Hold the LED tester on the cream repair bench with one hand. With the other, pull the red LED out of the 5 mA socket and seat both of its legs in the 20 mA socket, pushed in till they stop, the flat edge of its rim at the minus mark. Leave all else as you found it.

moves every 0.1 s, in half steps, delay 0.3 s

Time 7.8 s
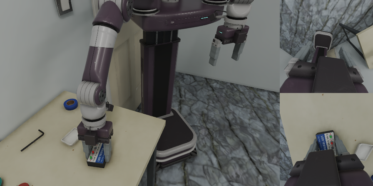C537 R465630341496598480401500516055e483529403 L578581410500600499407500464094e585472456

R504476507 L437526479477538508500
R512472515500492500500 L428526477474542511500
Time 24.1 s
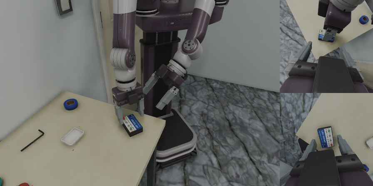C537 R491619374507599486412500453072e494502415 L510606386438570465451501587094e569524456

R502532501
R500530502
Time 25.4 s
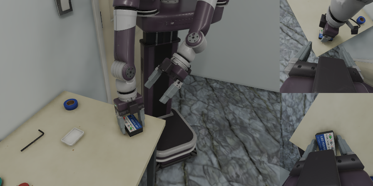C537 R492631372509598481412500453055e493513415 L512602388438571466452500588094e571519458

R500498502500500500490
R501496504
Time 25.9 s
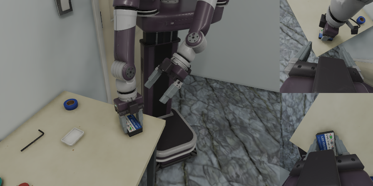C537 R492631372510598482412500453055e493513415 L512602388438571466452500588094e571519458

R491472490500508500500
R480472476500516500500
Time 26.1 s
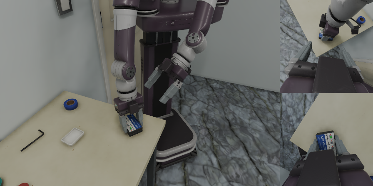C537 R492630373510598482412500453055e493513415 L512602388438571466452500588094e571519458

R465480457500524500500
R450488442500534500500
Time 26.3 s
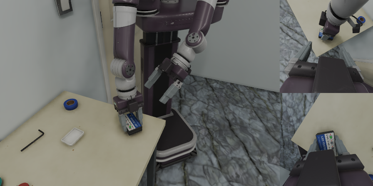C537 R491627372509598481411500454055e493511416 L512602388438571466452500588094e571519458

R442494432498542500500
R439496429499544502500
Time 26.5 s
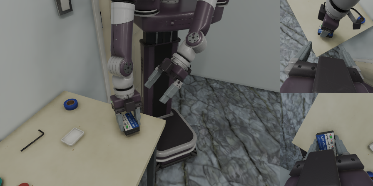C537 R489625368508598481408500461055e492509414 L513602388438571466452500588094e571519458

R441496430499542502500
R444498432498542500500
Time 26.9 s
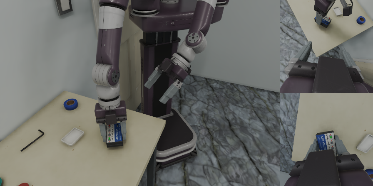C537 R475624353502598480400500491055e487513408 L512602388438571466452500588094e571518458

R477516475499516502500
R491520490498508500500
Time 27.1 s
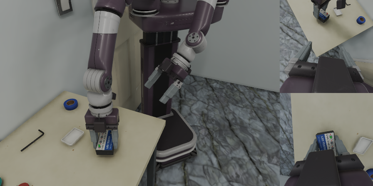C537 R469624346499598480400501506055e485518406 L513602388438571466452500588094e571518458

R500516498
R502508501
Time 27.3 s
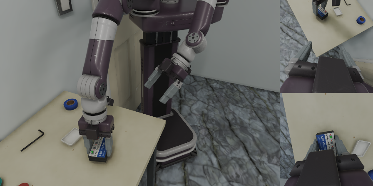C537 R465626342497598480401500515055e483524404 L512602388438571466452500588094e571518458

R503502503
hold
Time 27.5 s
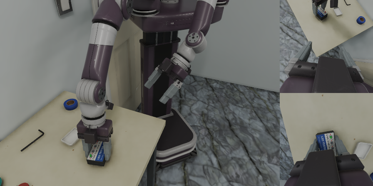C537 R465629341497598480401500517055e483528404 L512602388438571466452500588094e571518458

hold
R500498502500500500518
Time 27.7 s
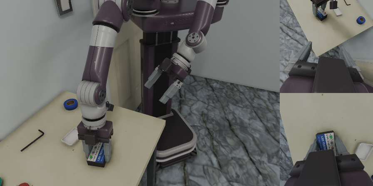C537 R465630341497598480401500517055e483529404 L512602388438571466452500588094e571518458

hold
hold
hold
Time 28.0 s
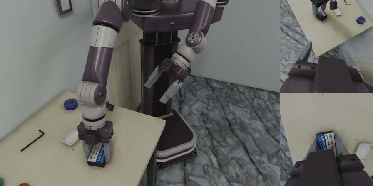C537 R465630341497598480401500517055e483529404 L512602388438571466452500588094e571518458

R501492504
R501486504
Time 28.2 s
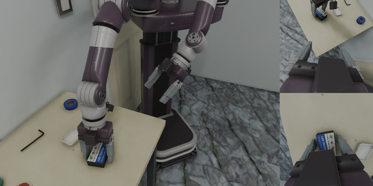C537 R465630341497598480401500517073e483530404 L512602388438571466452500588094e571518458

R500474502
R502460501
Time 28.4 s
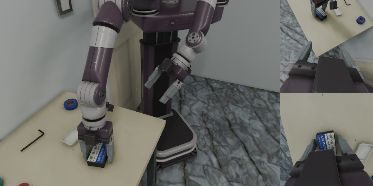C537 R465630341497598480401500517073e483530404 L512602388438571466452500588094e571518458

R503444503
R502434510
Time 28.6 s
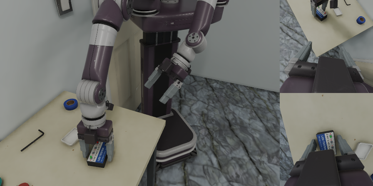C537 R465628341497598480401500517073e483528404 L512602388438571466452500588094e571518458

R503426514
R502418516500500500500
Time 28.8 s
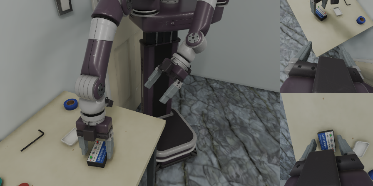C537 R465623341497598479401500517073e483525404 L512602388438571466452500588094e571518458

R502428516
R503448514
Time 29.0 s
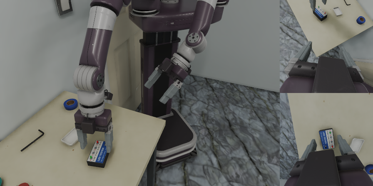C537 R465616341496598479401500517073e483518405 L512602388438571466452500588094e571518458

R502470510
hold
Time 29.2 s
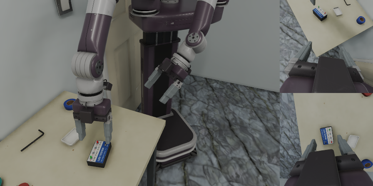C537 R465607343496598478401500517073e484510406 L512602388438571466452500588094e571518458

hold
hold
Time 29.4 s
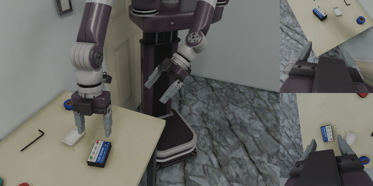C537 R465603344496598479401500517073e484504408 L513602388438571466452500588094e571518458

hold
hold
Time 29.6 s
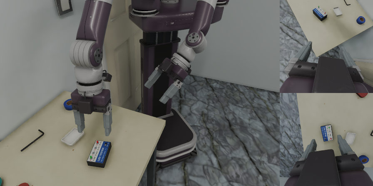C537 R465603344496598479401500517073e484503408 L512602388438571466452500588094e571519458

hold
hold
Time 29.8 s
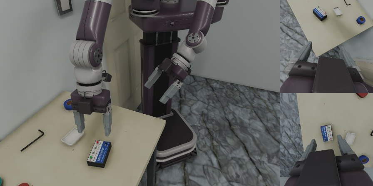C537 R465603344497598479401500517073e484503408 L512602388438571466452500588094e571518458

hold
hold
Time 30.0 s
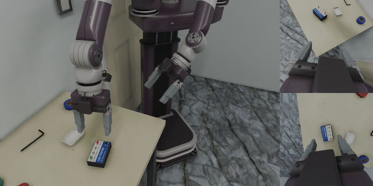C537 R465603344497598479401500517073e484503408 L512602388438571466452500588094e571518458

hold
hold
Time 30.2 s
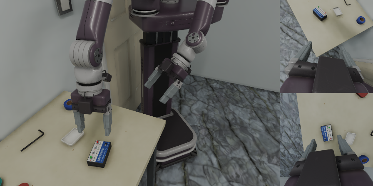C537 R465603344497598479401500517073e484503408 L512602388438571466452500588094e571518458

hold
hold
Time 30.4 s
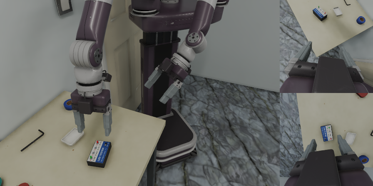C537 R465603344497598479401500517073e484503408 L512602388438571466452500588094e571518458

done
